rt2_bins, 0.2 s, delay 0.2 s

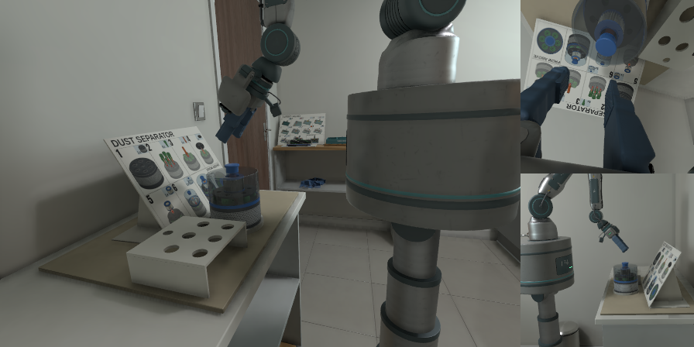R 407 254 1121, 60 22 -77, -34 94 0, 58. Base. Camera -93 702 1177, 63 -74 -23, -77 -64 -6

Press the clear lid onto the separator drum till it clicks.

1 128 128 128 128 128 128 89 128 128 128
